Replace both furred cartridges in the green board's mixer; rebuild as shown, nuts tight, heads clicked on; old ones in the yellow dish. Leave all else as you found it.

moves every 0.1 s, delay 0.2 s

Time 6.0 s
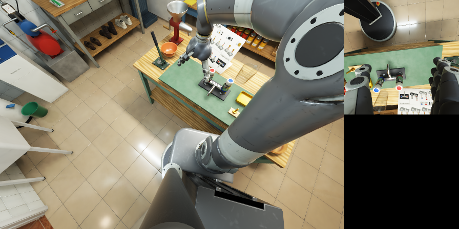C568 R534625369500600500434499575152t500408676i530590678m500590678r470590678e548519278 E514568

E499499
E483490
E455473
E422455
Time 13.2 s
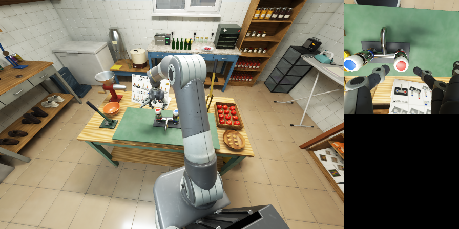C549 R473662414496600500401496512062t500456676i530625656m500542678r470625656e513546336 E481549

R500510500
R500516500
R500518500
R500516500501499500500
R500513500
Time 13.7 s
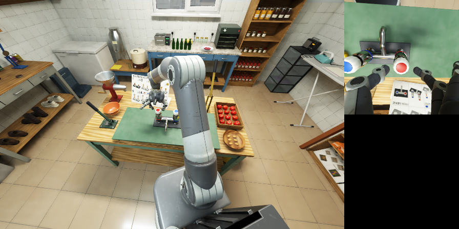C549 R474668414496600500401496512062t500456676i530625656m500542678r470625656e513548338 E481549

R500508500500500500500
R500504500
hold
hold
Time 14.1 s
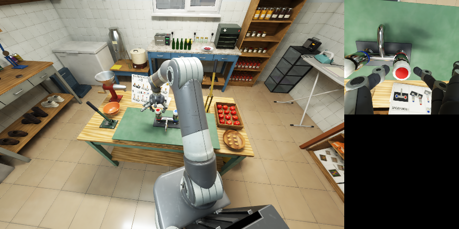C549 R474673414496600500401496511062t500456676i530625656m500542678r470625656e512550339 E481549

hold
Rt500505500m500495500
hold
Rt500505500m500495500
Rt500505500m500494500
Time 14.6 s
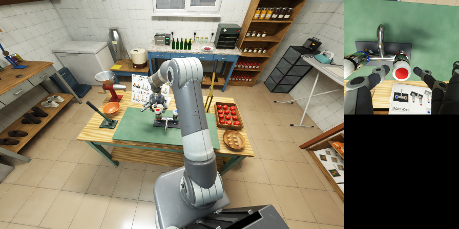C549 R473673414496600500401496511059t500458676i530625656m500540678r470625656e512550340 E481549

Rt500505500m500494500
Rt500505500m500494500
Rt500505500m500494500
Rt500505500m500499500
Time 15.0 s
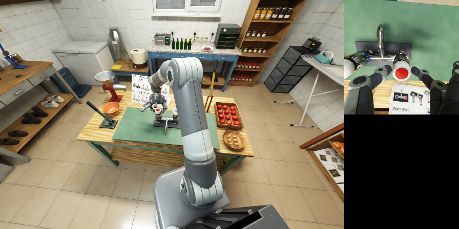C549 R473673414496600500401496511047t500463676i530625656m500533678r470625656e512550339 E481549

Rt500506498i500498501m500491497r500498501
Rt500517495i500494505m500474491r500494505
Rt500526490i500493506m500458482r500493506
Rt500529489i500492506m500455479r500492506
R500497500t500529489i500492506m500455479r500492506
